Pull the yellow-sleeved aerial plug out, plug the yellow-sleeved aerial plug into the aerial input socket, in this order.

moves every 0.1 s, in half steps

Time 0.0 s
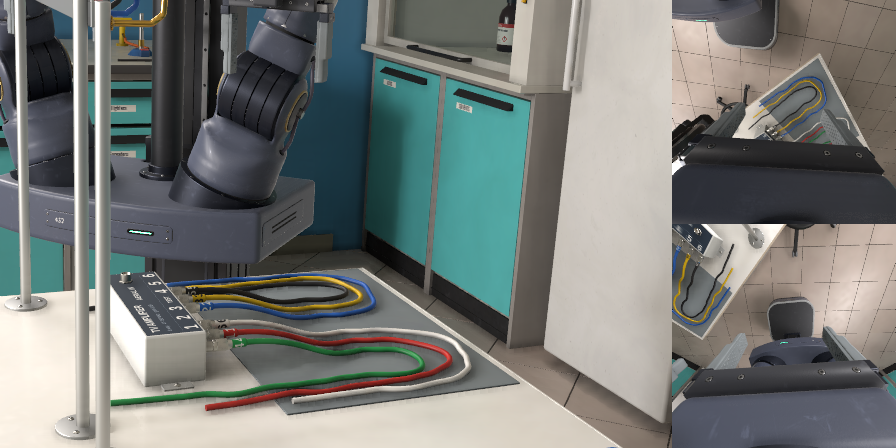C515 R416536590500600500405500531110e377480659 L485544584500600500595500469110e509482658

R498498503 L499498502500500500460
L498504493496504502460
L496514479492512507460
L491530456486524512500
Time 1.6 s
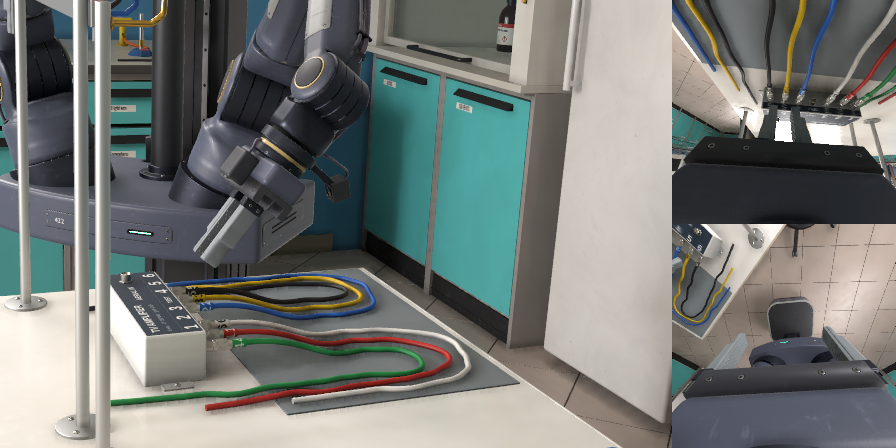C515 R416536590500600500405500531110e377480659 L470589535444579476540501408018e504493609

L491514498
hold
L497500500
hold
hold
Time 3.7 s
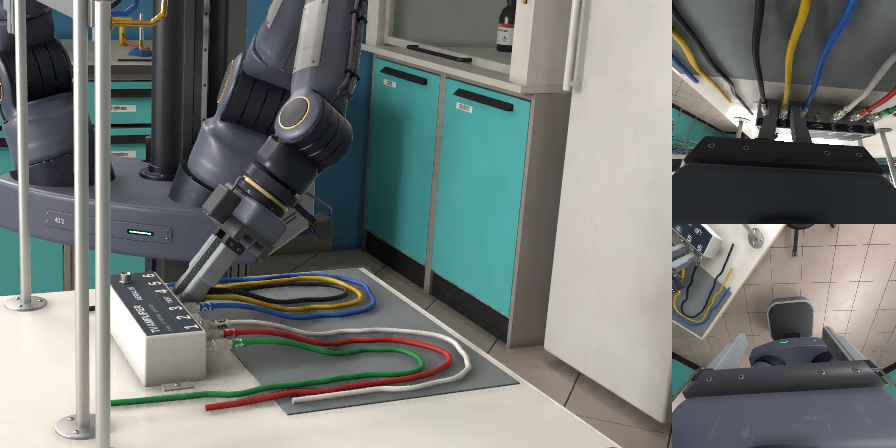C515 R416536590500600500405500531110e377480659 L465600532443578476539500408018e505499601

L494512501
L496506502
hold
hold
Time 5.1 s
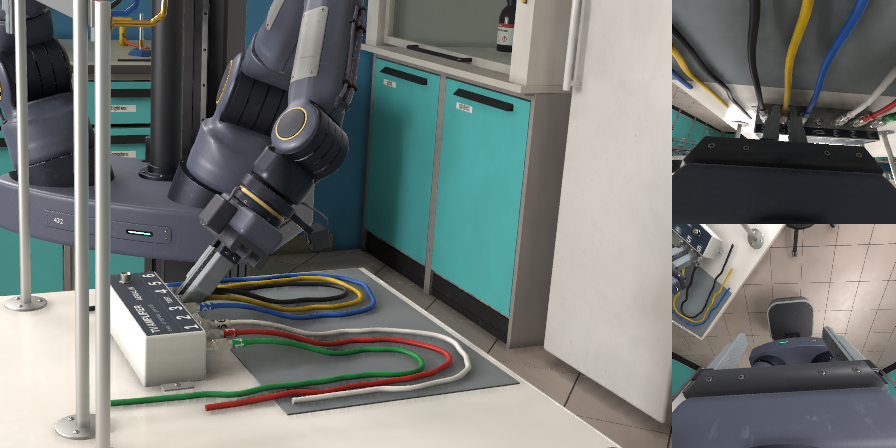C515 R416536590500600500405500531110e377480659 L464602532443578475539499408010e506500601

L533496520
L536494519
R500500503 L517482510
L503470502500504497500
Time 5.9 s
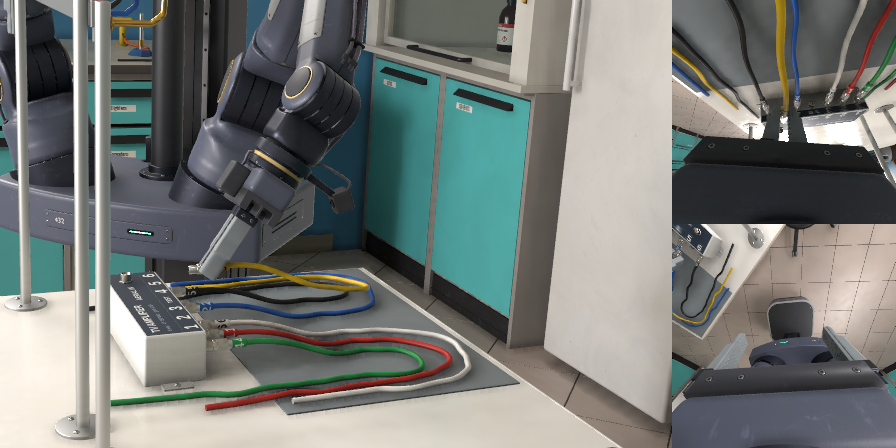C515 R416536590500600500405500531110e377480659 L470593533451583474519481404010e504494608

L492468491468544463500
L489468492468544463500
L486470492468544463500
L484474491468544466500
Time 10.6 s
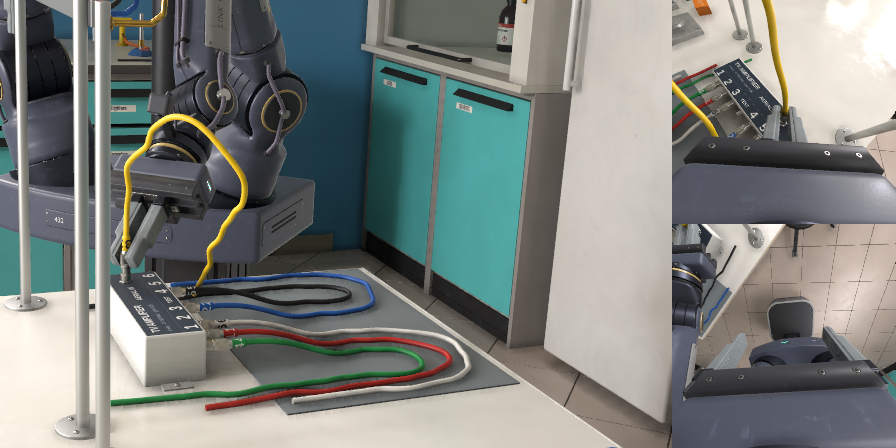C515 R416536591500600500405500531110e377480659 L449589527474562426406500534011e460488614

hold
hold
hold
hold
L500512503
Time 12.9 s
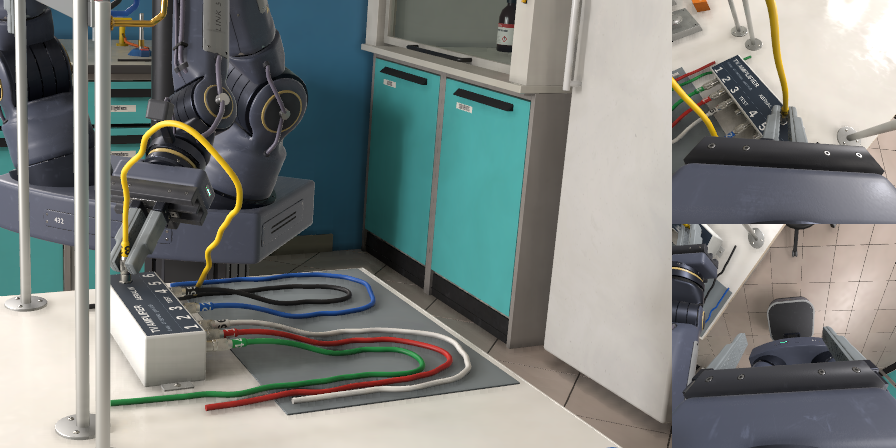C515 R416536591500600500405500531110e377480659 L449591527474562426406500534011e459488613

L500500503
R499500502
hold
hold
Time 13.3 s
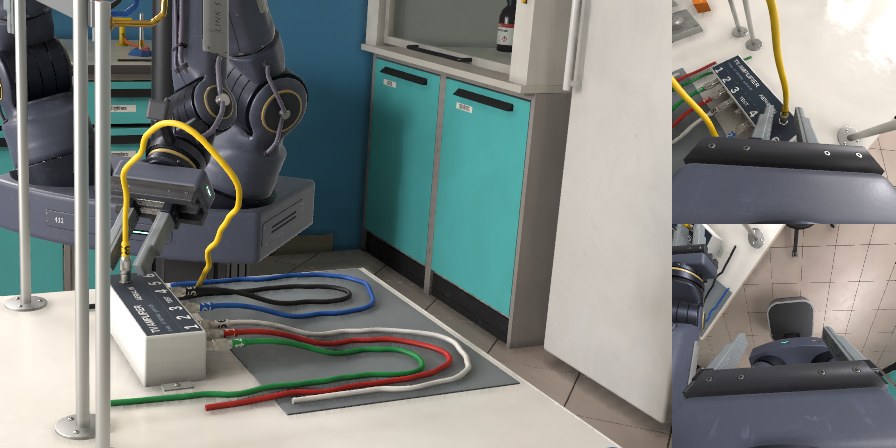C515 R416536591500600500405500531110e377480659 L449591527474562426406501534030e458488613

hold
hold
L503490512
L508480523
L512468537
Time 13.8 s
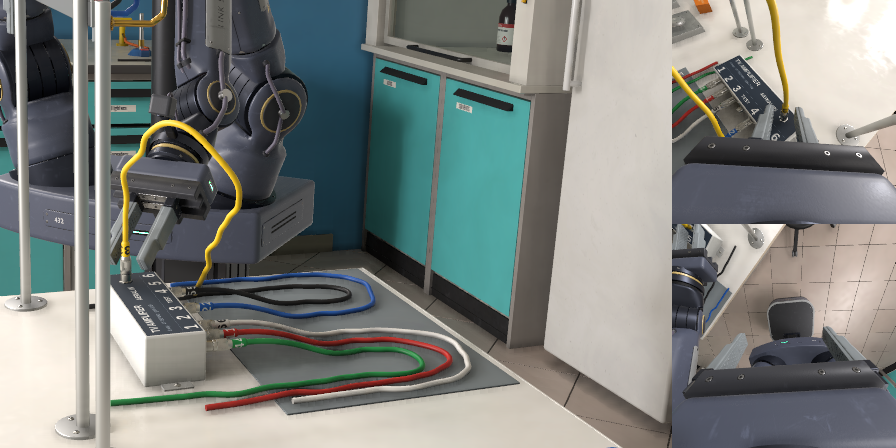C515 R416536590500600500405500531110e377480659 L450589529474562426406501534030e460487615

L516460549
L517452558
L518454556
L513466542
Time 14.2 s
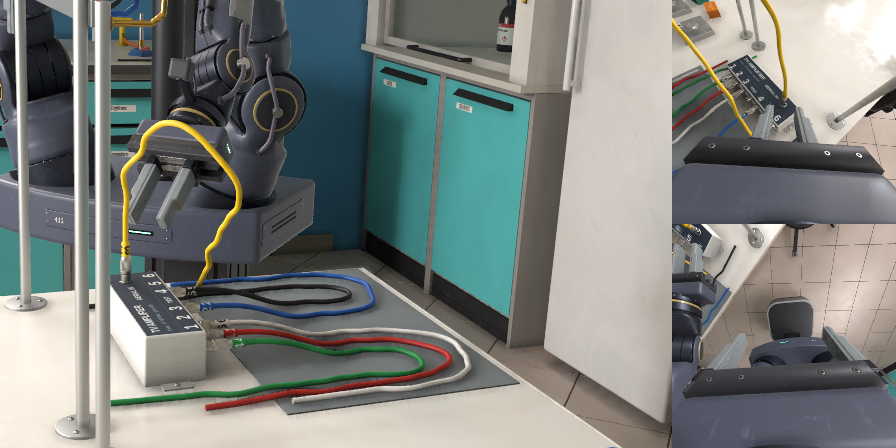C515 R416536591500600500405500531110e377480659 L454579540474562426406501534030e471479629

L508478526
L502490514
hold
L499498502
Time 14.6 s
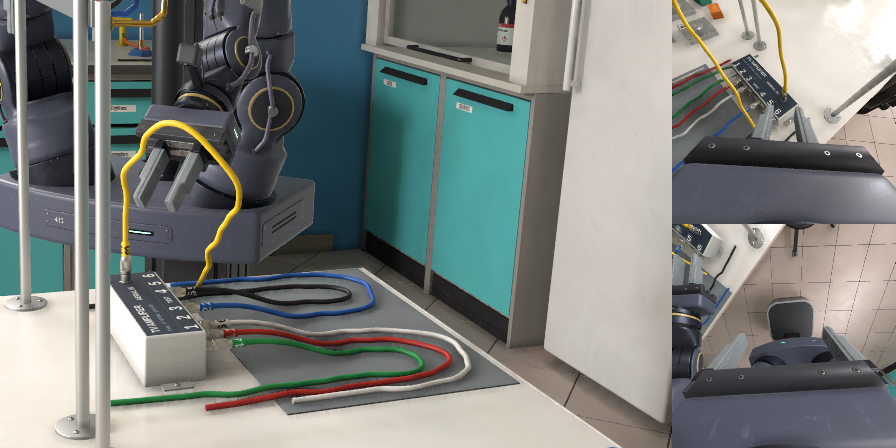C515 R416536590500600500405500531110e377480658 L455577543474562426406501534030e475478634

hold
hold
hold
hold
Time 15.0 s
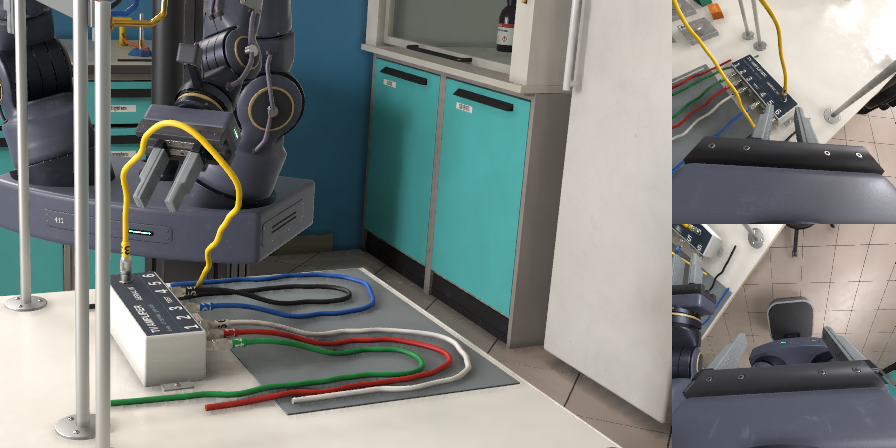C515 R416536590500600500405500531110e377480659 L455577543474562426406501534030e475478634

hold
hold
hold
hold
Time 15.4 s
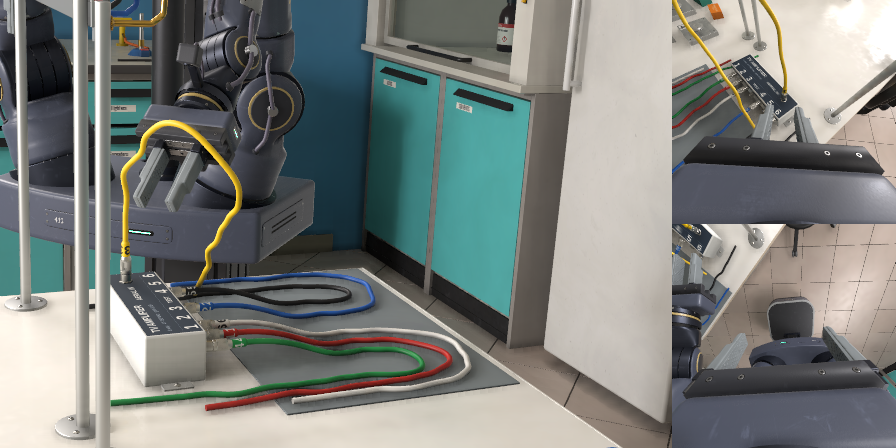C515 R416536591500600500405500531110e377480659 L455577543474562426406501534030e475478634

done
